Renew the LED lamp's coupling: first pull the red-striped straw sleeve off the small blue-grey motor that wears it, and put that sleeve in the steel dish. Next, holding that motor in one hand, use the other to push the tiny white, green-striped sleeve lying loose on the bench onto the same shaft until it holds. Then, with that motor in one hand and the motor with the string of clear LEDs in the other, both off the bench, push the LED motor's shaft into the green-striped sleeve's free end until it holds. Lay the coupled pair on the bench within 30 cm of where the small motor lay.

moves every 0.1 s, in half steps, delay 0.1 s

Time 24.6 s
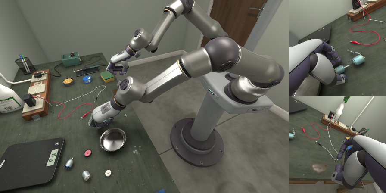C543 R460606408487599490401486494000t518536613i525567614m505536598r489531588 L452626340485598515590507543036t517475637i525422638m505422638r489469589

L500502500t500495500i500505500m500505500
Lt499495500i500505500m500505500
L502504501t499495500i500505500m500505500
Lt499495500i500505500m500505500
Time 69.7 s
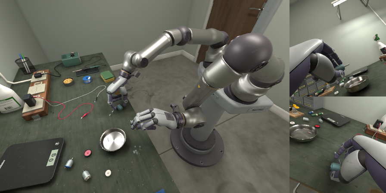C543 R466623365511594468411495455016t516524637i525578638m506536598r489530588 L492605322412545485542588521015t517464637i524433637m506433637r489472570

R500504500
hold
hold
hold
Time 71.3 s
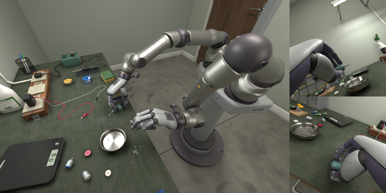C543 R466626365512594468413494451016t516525637i525578638m505536598r489530588 L492605322412545485542588521015t517464637i524433637m505433637r489472570

Rt500505500i499494500
R499502502t500506500i500495500
Ri500496500
R500502500t500504500i500495500
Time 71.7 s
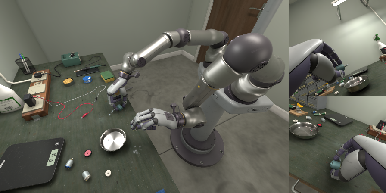C543 R466626366512594468413494451008t517529637i524572638m505536598r489530588 L492605322412545485542588521015t517464637i524433637m506433637r489472570

Rt500505500i500495500
Rt499506500i500499500
Rt500507498i500494498m500499499r500500499
Rt501514496i499486495m500498495r500499495
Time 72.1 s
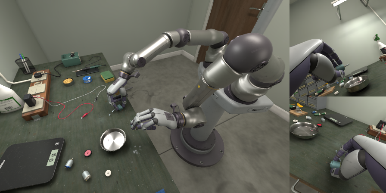C543 R466626366512594468413494451004t517532638i524569639m506536598r489530588 L492605322412545485542588521015t517464637i524433637m506433637r489472570

Rt501519493i498479492
Rm500498495r500499495
Rt502519494i498479492m500498495r500499495
Rt503516495i498482493m500498495r500499495
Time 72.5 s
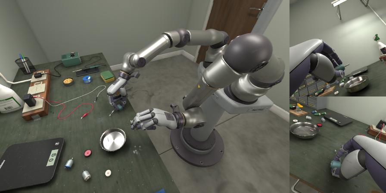C543 R466626366512594468413494451000t515534636i524568638m506535593r489529583 L492605322412545485542588521015t517464637i524433637m506433637r489472570

R500500500t504519494i498479492m500498495r500499495 L499500502
R500490500m500499495r500499495 L496500512
R500478500t504516495i499482493m500499495r500499495 L493500523
R502460496500502500500t504510497i499488496m500499495r500499495 L488500537
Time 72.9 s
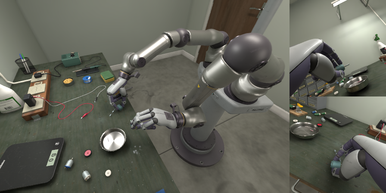C543 R466625366512594468413494451000t515534636i524567638m505533588r489528577 L491606323412545485542588521015t517464637i524433637m506433637r489472570

R506448492501506498500t504508498i499490497m500499495r500500495 L482500547
R516438486502514496500t504509498m500499495 L481500553
R524438481503520495500m500500496 L482500552
R525442477502522496500i499490497m500500497 L487500538
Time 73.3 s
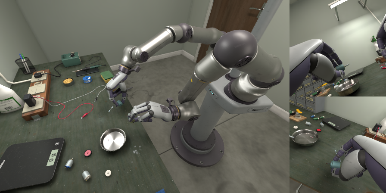C543 R468615364512594468410496456000t516533637i524567638m506531582r489528571 L488606332412545485542588521015t517464637i524433637m506433637r489472570

R522454475501518498500t502511497i499489496 L491500527
R519470476500510500500t502510498i499490497
R513490480500504500500 L498500504
R506498488 L500500500
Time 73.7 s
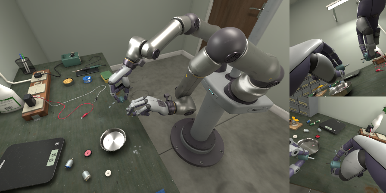C543 R472605359509594467406498467000t516533637i524567638m505531579r489528571 L486605339412545485542588521015t517464637i524433637m506433637r489472570

hold
hold
hold
R504498488500498500500
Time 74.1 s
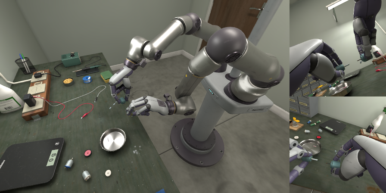C543 R473605357509594467405498468000t516533637i524568638m506531579r489528571 L486605339412545485542588521015t517464637i524433637m506433637r489472570

R506496476503494499500
R508498472503492499500
R507498477503492499500
R505498487500494500500
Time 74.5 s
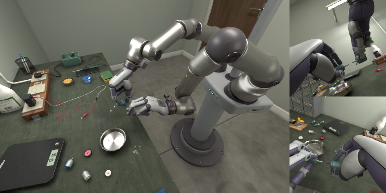C543 R475604353511594469407498464000t516533637i524568638m506531579r489528571 L486605339412545485542588521015t517464637i524433637m506433637r489472570

hold
hold
hold
R501500498
R502500496
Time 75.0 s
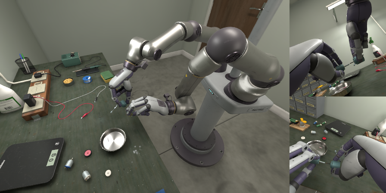C543 R475604352511594469408498462000t516533637i524568638m506531579r489528571 L486605339412545485542588521015t517464637i524433637m505433637r489472570

R502500496
R502500496
hold
hold
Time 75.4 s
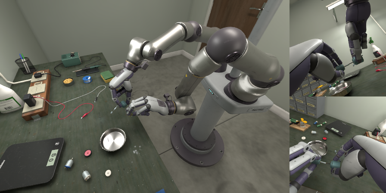C543 R475604351511594469408498462000t516533637i524568638m505531579r489528571 L486605339412545485542588521015t517464637i524433637m505433637r489472570

Rt504510498
hold
hold
hold
hold
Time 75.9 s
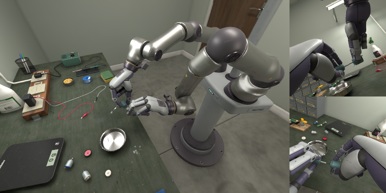C543 R475604351511594469408498462000t517533637i524568638m506531579r489528571 L486605339412545485542588521015t517464637i524432637m506433637r489472570

R500498500 Lt500482494i500508498m500508496
hold
hold
hold
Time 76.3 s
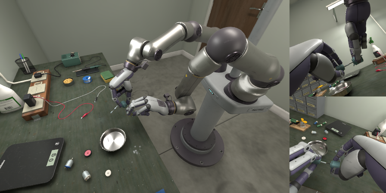C543 R475604351511594469408498462000t517533637i524568638m506531579r489528571 L486605339412545485542588521015t517464637i524432638m506432637r489472570

R502500501
hold
R500502500
R498502499
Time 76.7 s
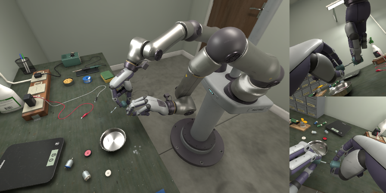C543 R476604351511594469408498462000t518533637i524568638m505531579r489528571 L486605339412545485542588521015t517464637i524432638m505432637r489472570

R498500499
R498498499
hold
R500498500t502510497
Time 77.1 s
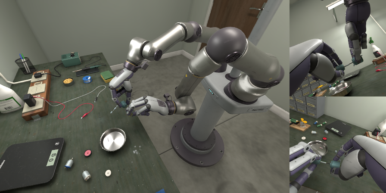C543 R475604351511594469408498462000t517533637i524568638m506531579r489528571 L486605339412545485542588521015t517464637i524432638m506432637r489472570

R502498501
R503500499
R502500496
R502500496
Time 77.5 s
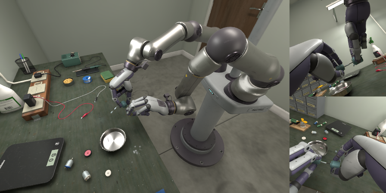C543 R476604351511594469408498462000t517533637i524568638m505531579r489528571 L486605339412545485542588521015t517464637i524432638m505432637r489472570

R502500496
hold
hold
hold
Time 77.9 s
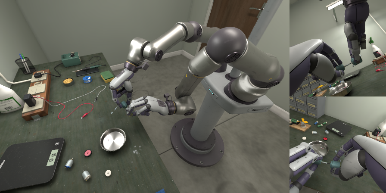C543 R476604350511594469408498462000t517533637i524568638m506531579r489528571 L486605339412545485542588521015t517464637i524432638m506432637r489472570

R502500496
R505500491
R506500488
R508500488t503512497i499487495 Lt501480493i500510497m500510496
Rt504514496i499485494 Lt501478492i500511496m500511495
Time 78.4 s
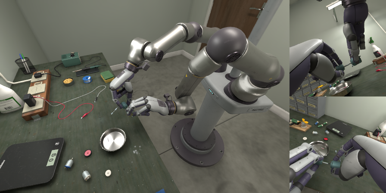C543 R476604349511595469408498462000t516533637i524568638m505531579r489528571 L486605338412545484542588521015t516464637i524432638m505432637r489472570

Rt504516495i498483493 Lt502475491i499512496m500512495
Rt505518495i499481493
Rt505520494i498479492
Rt506521493i498478491
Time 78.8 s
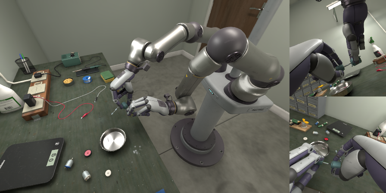C543 R477604349511595469408498462000t515534637i524567638m506531579r489528571 L486605338412545484542588522015t516464637i524433637m505433637r489472570

R500502500
R498502504
R496500507
R495500509
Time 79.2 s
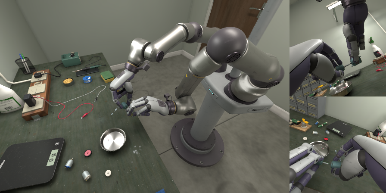C543 R476604349511594469408498462000t515534637i524567638m505531579r489528571 L486605338412545485542588521015t516464637i524433637m506433637r489472570

R496500507t505515496i498483494m500500499 Lt502481494i500509497m500509496
Rt504509498i499489496r500500499 Lt501483494i500508497
Rt504512497i499487495 Lt501480493i500510497m500510496
Rt504514496i499485494 Lt502478492i500511496m500511495
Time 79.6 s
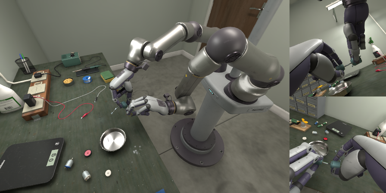C543 R476604350511594469408498462000t517533637i524567638m506531578r489528571 L486605339412545485542588521015t517464637i524432638m506432638r489472570

Rt504517495i499483494 Lt502475491i499512496m500513494
Rt504518495i499483493
Rt504520494i498481492
Rt504522493i498479491
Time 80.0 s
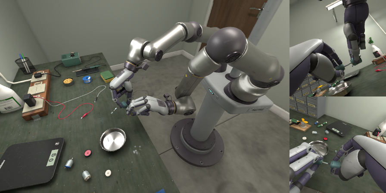C543 R476604350511594469408498462000t517533637i524567638m506531578r489528570 L486605339412545485542588521015t517464637i524432637m506432638r489472570

R500500500 Lt501487496i500506498m500506497
R501500498 Lt499500500i500501500m500499500
R502500496t505522493 L501500498t500501500i500499500
Rt505516496i499485495 Lt500501500i500498500m500499500
Rt504510498i499490497 Lt500501500i500498500m500498500
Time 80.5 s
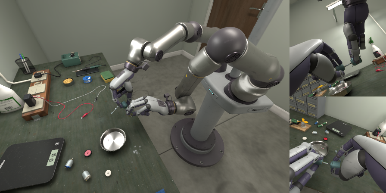C543 R476604350511594469408498462000t516533637i524566638m506531578r489528570 L486605339412545485542588521018t517466637i524431638m505431638r489472570

Lt500502500i500497500m500497500
Lt500509500i501492500m500492500r500500507
Lt500512500i501490500m500490500r500499510
L506498497t500509500r500499512
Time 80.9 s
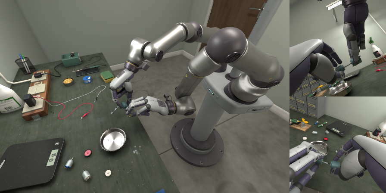C543 R476604350511594469408498462000t518533637i524567638m505531578r489528570 L486605339412545485542588521025t516469637i524427638m506427638r489472571

L514496489r500498510
L529490479r500498508
L542484467r500498505
R497506505 L547478452
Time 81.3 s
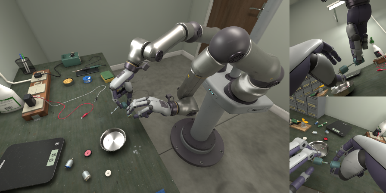C543 R476604350511594469408498462000t518532637i524567638m505531578r489528570 L489604336412545485542588521042t516477637i525419638m505419638r489471585

R489516512 L544470437
R483528520 L536466431
R478538525497500501500 L527466435
R474542529 L519472449
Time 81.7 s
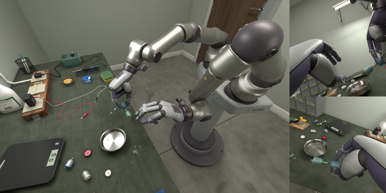C543 R474607352511594469408498462000t518532637i524567638m505531578r489528570 L498598324412545485542588521042t516478637i525419638m506419638r489469588

R474542529496500503500 L513482466
R474544529496500503500 L507490481
R475542532496500503500 L502496492
R477538527496500503500
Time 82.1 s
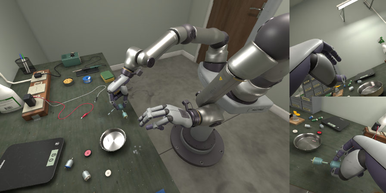C543 R469617358510594467408496462000t518532637i524567638m505531578r489528570 L502594316412545485542588521042t516478637i525419638m506419638r489469588

R483530520498500504500
R489518512499502502500t501511497
R495508506
hold
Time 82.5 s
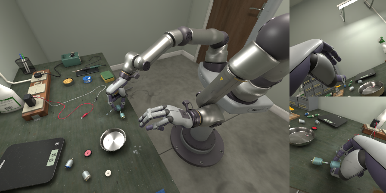C543 R465623363508593465408494462000t518533637i524567638m506531578r489528570 L502594315412545485542588521042t516478637i525419638m505419638r489469588

hold
hold
R500502500
R500506500
R500510500
